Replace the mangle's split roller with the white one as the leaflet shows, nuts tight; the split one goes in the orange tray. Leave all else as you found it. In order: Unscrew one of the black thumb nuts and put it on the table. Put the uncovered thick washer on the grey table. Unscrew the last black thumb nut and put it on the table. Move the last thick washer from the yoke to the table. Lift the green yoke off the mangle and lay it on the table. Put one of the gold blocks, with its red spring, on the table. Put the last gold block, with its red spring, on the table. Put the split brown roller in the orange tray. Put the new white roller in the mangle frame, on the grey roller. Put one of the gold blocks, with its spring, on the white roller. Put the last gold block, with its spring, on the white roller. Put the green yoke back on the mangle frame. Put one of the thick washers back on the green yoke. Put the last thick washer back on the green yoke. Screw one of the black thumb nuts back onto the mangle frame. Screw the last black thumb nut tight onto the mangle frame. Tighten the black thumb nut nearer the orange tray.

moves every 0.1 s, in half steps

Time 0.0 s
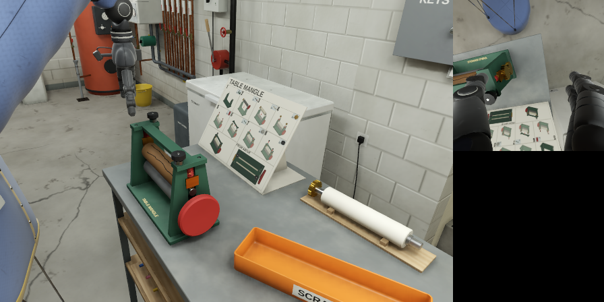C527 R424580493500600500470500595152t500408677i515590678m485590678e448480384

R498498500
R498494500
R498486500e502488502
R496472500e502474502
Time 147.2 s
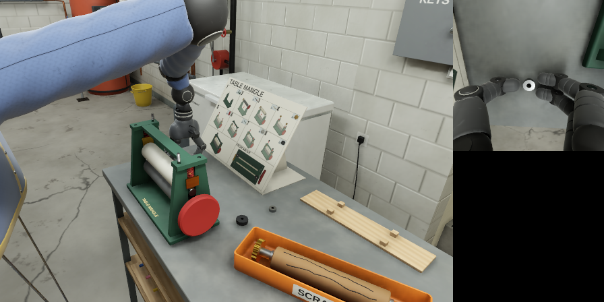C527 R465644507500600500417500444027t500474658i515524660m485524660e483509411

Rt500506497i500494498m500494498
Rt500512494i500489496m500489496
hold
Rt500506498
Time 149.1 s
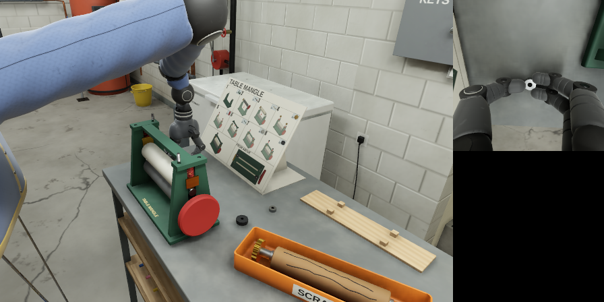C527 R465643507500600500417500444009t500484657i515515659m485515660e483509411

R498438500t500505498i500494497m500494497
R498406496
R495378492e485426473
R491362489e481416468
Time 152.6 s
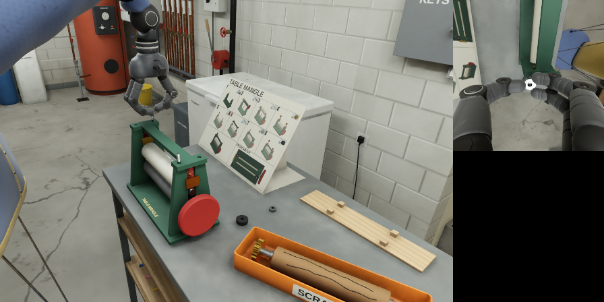C527 R446584476500600500417500444009t500484657i515515660m485515660e479470376

hold
hold
R496514502
R496526502
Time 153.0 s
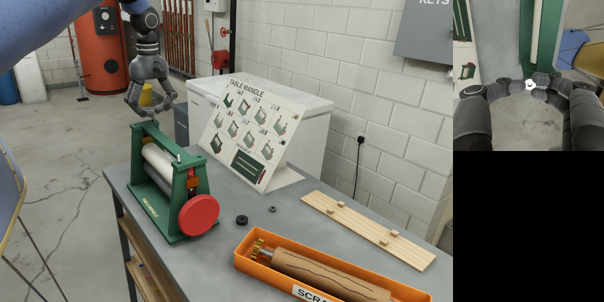C527 R446585476500600500417500444009t500484657i515515660m485515660e479470376

R496528500
R498518500
R498508500
hold
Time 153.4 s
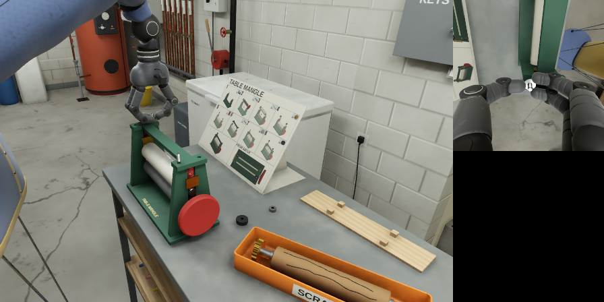C527 R446590476500600500417500444009t500484657i515515660m485515660e481473377

hold
Rt500503499i500495497m500495498
R496496502t500501499i500498499m500498499
Rt500499500i500501500m500501500
R498492500t500498500i500502500m500503500
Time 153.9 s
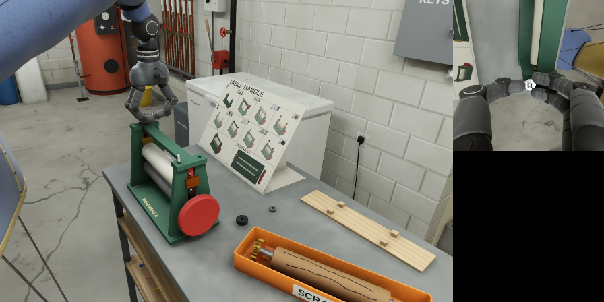C527 R446589476500600500417500444009t500483657i515515660m485515660e480473377

R498470500t500496500i500504500m500504500
R502446500t500493501i500508500m500507500
R521442492m500506500e489470469
R548458481t500496501e500480456
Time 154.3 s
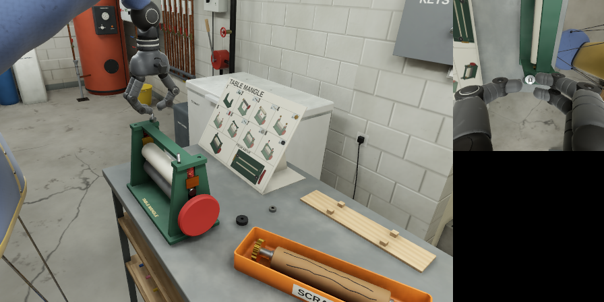C527 R448581475500600500417500444022t500477657i515522660m485521660e478468373

R585478465t500498501e512494440
R610494455e505486433
R624504449e497478434
R626506449e504488439
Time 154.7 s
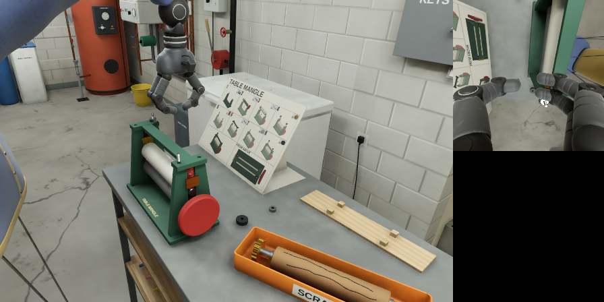C527 R469579466500600500417500444025t500475658i515523660m485523660e479465360

R622512450e517508446
R624520449e521520452
R624528449e524526457
R620536450e525532465
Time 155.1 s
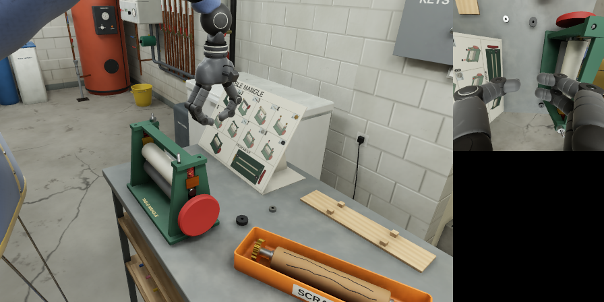C527 R492582456499600500417499444025t500475658i515523660m485523660e483468349

R616548452e527538473
R610560455e536556476
R602576458e542568480
R591590463e541570488
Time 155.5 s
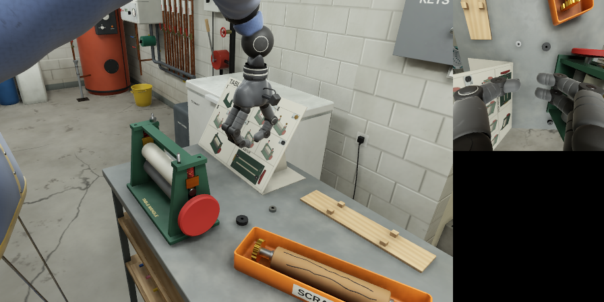C527 R519596445499600500417499444025t500475658i515523660m485523660e490478344

R577604468e538570496
R562614476e538576502
R541624484e537580506
R523624490e533578511
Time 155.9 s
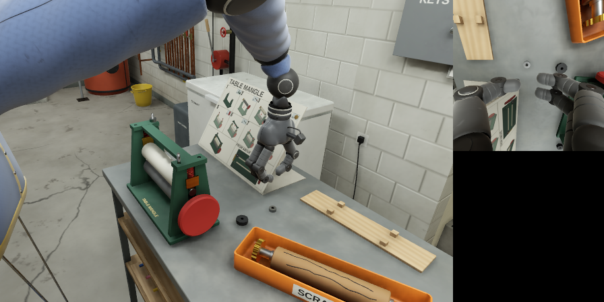C527 R533616439499600500417499444025t500475658i515523660m485523660e497492344

R508604497e527568511
R500574502e519550508
R496538502
R494516503
